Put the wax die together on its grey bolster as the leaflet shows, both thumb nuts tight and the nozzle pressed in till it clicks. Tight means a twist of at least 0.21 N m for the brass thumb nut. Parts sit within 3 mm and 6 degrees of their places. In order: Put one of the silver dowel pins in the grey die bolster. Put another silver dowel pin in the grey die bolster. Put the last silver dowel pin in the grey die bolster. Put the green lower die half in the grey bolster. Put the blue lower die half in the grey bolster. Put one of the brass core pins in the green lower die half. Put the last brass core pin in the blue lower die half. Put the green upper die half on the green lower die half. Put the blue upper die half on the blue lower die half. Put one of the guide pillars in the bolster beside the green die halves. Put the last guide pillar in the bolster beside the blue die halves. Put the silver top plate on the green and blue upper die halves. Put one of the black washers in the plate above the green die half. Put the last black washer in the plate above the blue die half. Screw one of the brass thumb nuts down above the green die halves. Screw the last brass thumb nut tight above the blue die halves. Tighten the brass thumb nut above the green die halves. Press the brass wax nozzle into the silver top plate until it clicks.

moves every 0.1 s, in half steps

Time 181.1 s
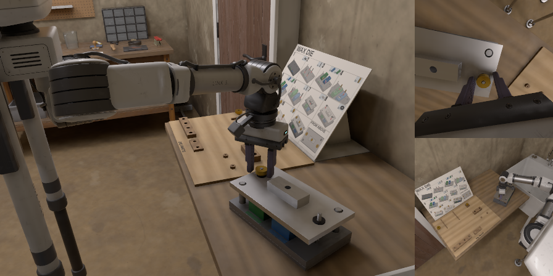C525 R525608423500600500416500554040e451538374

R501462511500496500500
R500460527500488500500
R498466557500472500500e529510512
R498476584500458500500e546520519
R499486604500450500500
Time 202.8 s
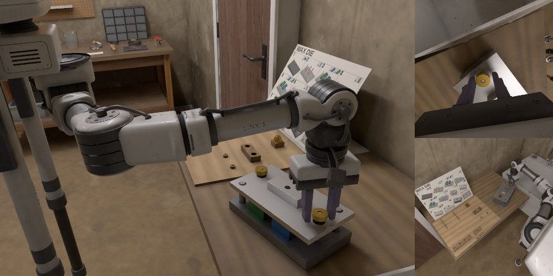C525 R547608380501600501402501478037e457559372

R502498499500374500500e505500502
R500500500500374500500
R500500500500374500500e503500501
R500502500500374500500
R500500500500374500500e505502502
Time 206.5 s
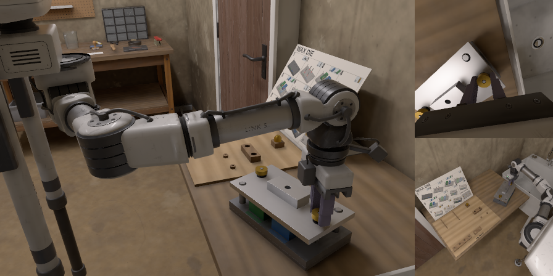C525 R547608380501600500501500400027e458560372

R496500502501626502500
R496500502501626502500e496494500
R496500502501626502500
R496500502503626501500
R496500502502626499500e496496497
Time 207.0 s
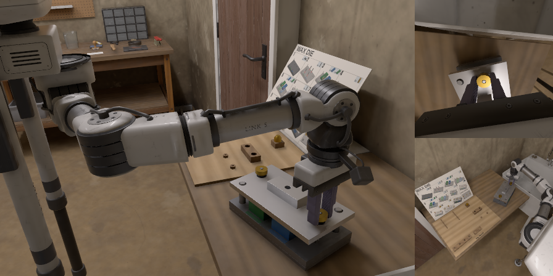C525 R547608380501600500410501456027e458560372

R496500502500626500500
R496500502500626500500e495494498
R497500504502626499500
R497500504502626499500e499496498
R499500503500626500500
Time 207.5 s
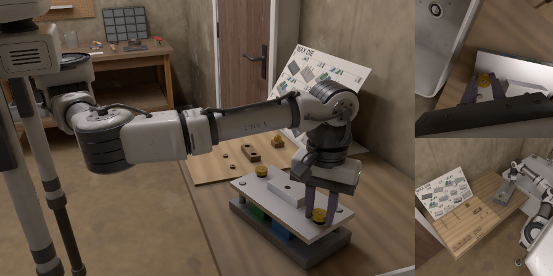C525 R547608380501600500422500562027e457558372

R499500503500618500500e498490501
R499500503500576500500
R499500503500530500500
hold
hold
R499500503500498500515
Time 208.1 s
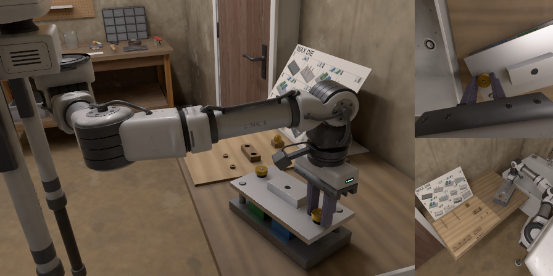C525 R547609380501600500457500590027e457557372

R499500503500498500510
hold
hold
hold
hold
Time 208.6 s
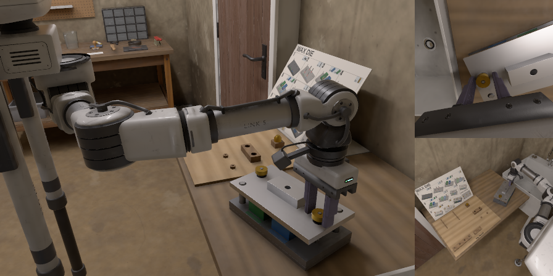C525 R547609381501600500457500590037e457557372

R500500500500492500500
R500500500500450500500
R500500500500404500500e502506499
R500500500500380500500
R500500500500376500500e500502500
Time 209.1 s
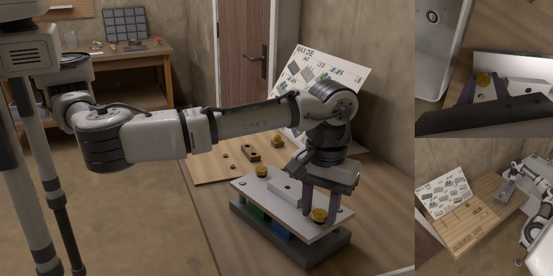C525 R547608380501600500415500553037e457558372

R500502500500374500500
R500498500500374500500e503502501
R500500500500374500500
R500500500500374500500e503500501
R500500500500374500500
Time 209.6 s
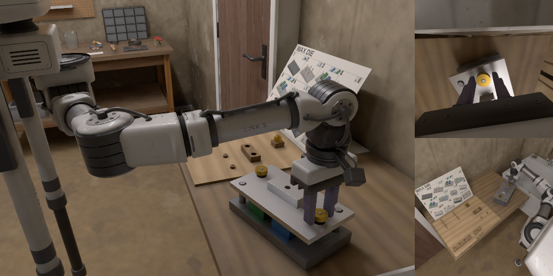C525 R547609381501600501415501447037e457560372

R500500500500374500500e503500501
R500500500500374500500
R500500500500374500500e503502501
R500500500500374500500
R500500500500374500500e503500501
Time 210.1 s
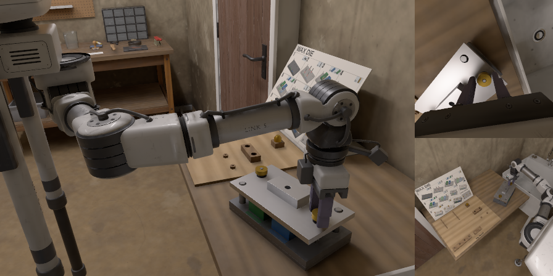C525 R547608381500600501511501401037e458561372

R500502500500374500500
R500500500499374498500e497500499
R500500500499374498500
R499498498500374500500e503500501
R500500500500374500500
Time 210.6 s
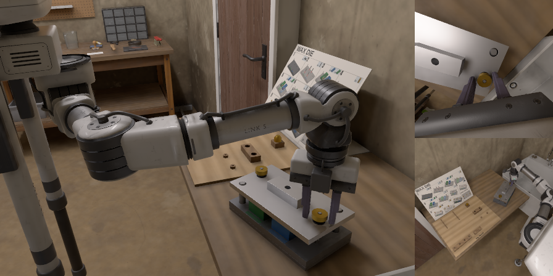C525 R547608380501600501595500467037e458561372

R500502500500374500500e500500500
R500502500500376500500
R500498500499376498500e497498499
R500500500499374498500
R500500500500382500463e503500501
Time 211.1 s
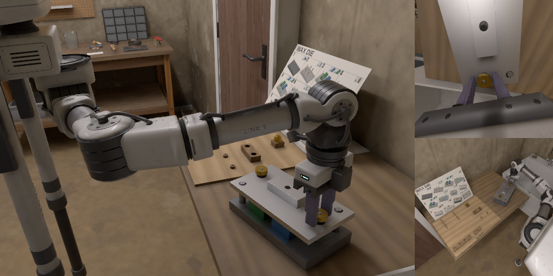C525 R547609380501600501571499571037e458562372

R500500500500424500500
R500500500500470500500
hold
hold
hold
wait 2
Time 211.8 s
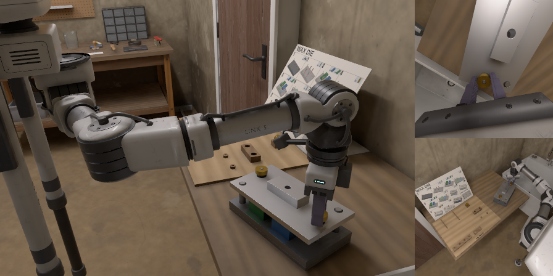C525 R547609380500600501543499590028e458562372

R500500500500550500500
R500500500500600500500e497496499
R500500500500624500500
R500500500500624500500e500496500
R499500498500626500500
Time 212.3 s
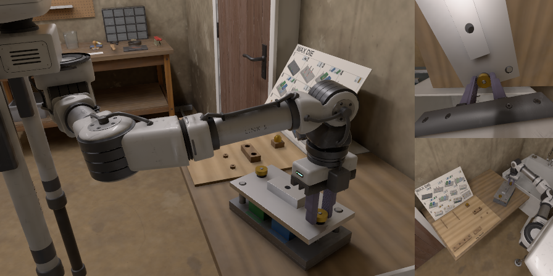C525 R547609381501600501594499534028e458562372

R499500498500626500500e497496499
R499500498500626500500
R497500499501626502500e503494501
R497500499501626502500
R497500499501626502500e503496501
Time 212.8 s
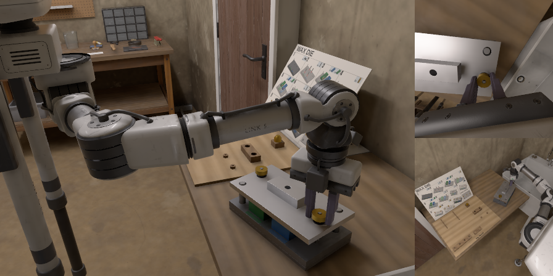C525 R547609380501600500571500430027e458561372

R496500500501626502500
R496500500501626502500e500496500
R496500500503626501500
R496500502503626501500e500496500
R496500502503626501500
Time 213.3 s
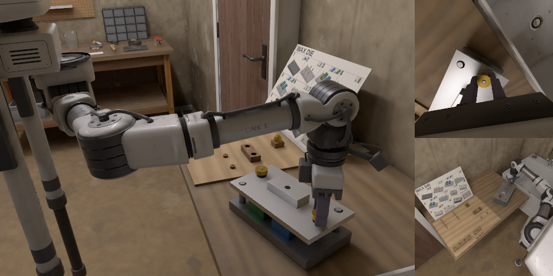C525 R547609380501600500478500402027e458560372

R496500502503626501500e497494499
R496500502502626499500
R496500502502626499500e499496498
R496500502502626499500
R496500502502626499500e499496498
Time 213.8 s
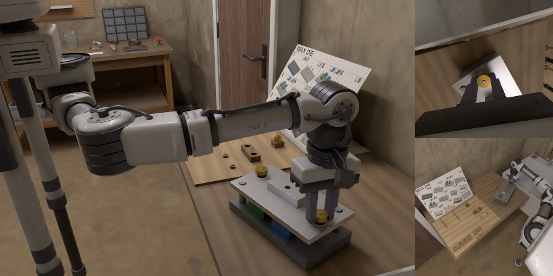C525 R547609380501600500401501488027e458559372

R497500504502626499500
R497500504502626499500e497490499
R499500503500626500500
R499500503500618500500
R499500503500576500500
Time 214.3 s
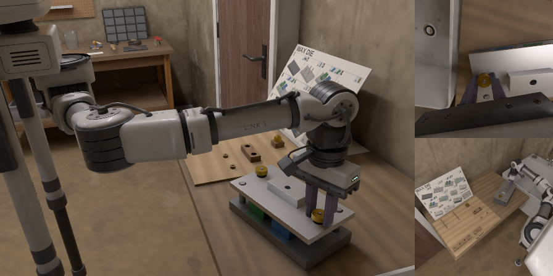C525 R547609380501600500445500584027e457558372

R499500503500530500500
hold
hold
R499500503500500500515
R499500503500500500510
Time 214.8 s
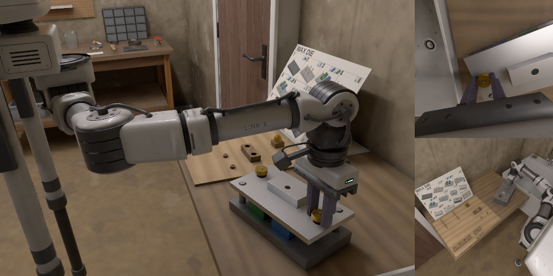C525 R547609380501600500458500591027e457558372

hold
hold
R500500500500490500500e500494500
R499500498500452500500e497496499
R499500498500410500500
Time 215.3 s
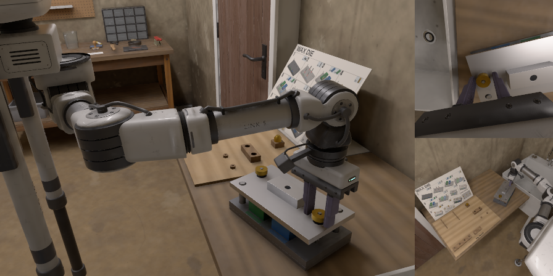C525 R547609380501600500439500579037e457558372

R500500500500386500500e497506499
R501500502500382500500
R500500500500382500500e504504500
R500500500501382502500
R500500500500382500500e500500500
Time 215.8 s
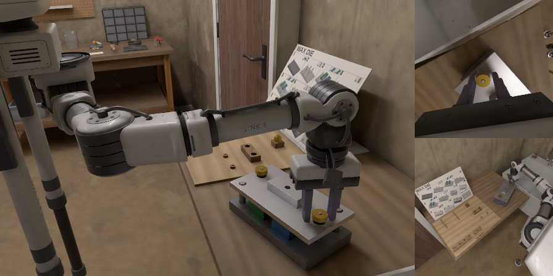C525 R547609380500600501401500486037e458559372

R500502500500382500500
R500500500500382500500e503500501
R500498500500382500500
R500500500500382500500
R500500500500382500500e500502500
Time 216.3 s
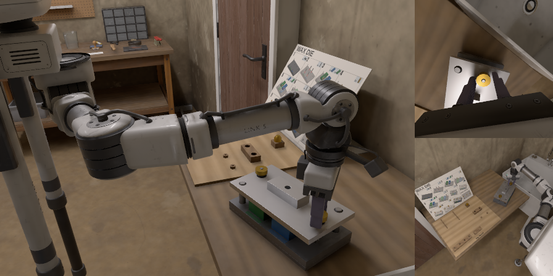C525 R547609380500600501463501407037e458561372

R500500500500380500500
R500500500500380500500e503498501
R500502500500382500500
R500500500500382500500
R500500500500382500500e503500501
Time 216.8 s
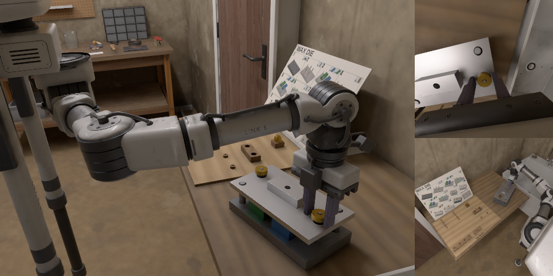C525 R547609380500600501563501423037e458562372

R500498500500382500500
R500498500499382498500e497498499
R500500500500382500500
R500500500500382500500e503500501
R501500502500382500500
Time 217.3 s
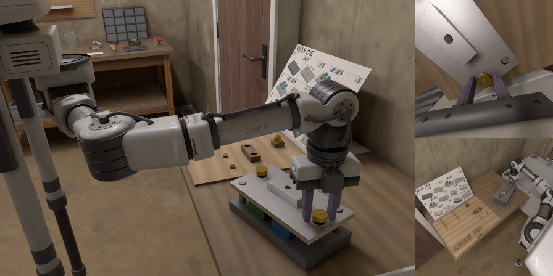C525 R547609381500600501599500517037e458562372

R500502500499382498500e502500499
R500502500500382500500
R499500498500382500500e497498499
R500500500500388500463
R500498500500428500500
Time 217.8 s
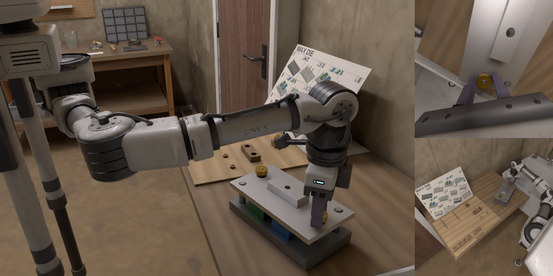C525 R547609380500600501545499589037e458562372

R500500500500472500500
hold
hold
hold
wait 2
R500500500500546500500e500494500
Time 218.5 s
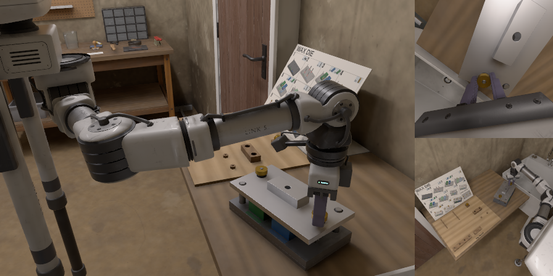C525 R547609380500600501536499593027e458562372

R500500500500594500500
R500500500500616500500
R500500500500618500500e500498500
R500500500500618500500
R499500498500618500500e497494499
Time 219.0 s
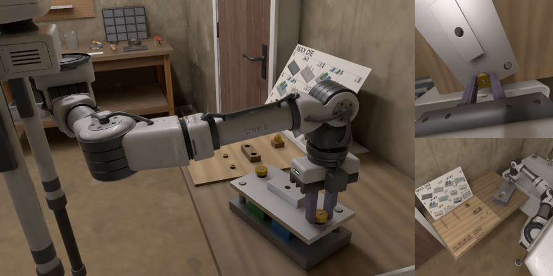C525 R547609381500600501598499518027e458562372

R499500498500618500500
R499500498500618500500e497496499
R497500499500618500500
R497500499500620500500e495498498
R497500499500620500500
